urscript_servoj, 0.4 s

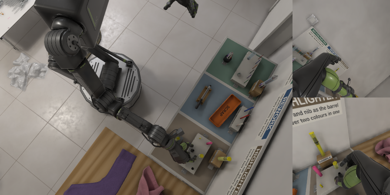R joints 24 21 17 75 13 -47 60, 631 -479 63, 67 31 -68, 43 -91 1, 21, tips 15 21 124, 15 72 126, 6 44 74, -9 40 66, -21 39 60. L joints 44 61 -60 119 39 14 114, 438 69 325, -11 -99 13, -98 8 -18, 96, tips 15 12 123, 21 -106 124, 4 -106 125, -13 -107 122, -28 -104 102. Torso joints 431. Base. Camera 421 -550 1061, -6 27 -96, 98 20 0
servoj([0.4243, 0.3716, 0.2913, 1.3089, 0.2211, -0.8212, 1.0445]) # right
rq_move(198) # right
set_thumb([0.015, 0.021, 0.124]) # right
set_index([0.015, 0.072, 0.126]) # right
set_middle([0.006, 0.044, 0.074]) # right
set_ring([-0.009, 0.040, 0.066]) # right
set_little([-0.021, 0.039, 0.060]) # right
servoj([0.7719, 1.0670, -1.0465, 2.0835, 0.6812, 0.2424, 1.9963]) # left
rq_move(0) # left
set_thumb([0.015, 0.012, 0.123]) # left
set_index([0.021, -0.106, 0.124]) # left
set_middle([0.004, -0.106, 0.125]) # left
set_ring([-0.013, -0.107, 0.122]) # left
set_little([-0.028, -0.104, 0.102]) # left
set_torso([0.431])
set_base([0.000, 0.000, 0.0000])

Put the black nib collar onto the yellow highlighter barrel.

servoj([0.4213, 0.3641, 0.2904, 1.2975, 0.2148, -0.8048, 1.0453]) # right
rq_move(217) # right
set_thumb([0.015, 0.026, 0.124]) # right
set_index([0.015, 0.066, 0.126]) # right
set_ring([-0.009, 0.041, 0.066]) # right
set_base([0.000, 0.000, 0.0001])
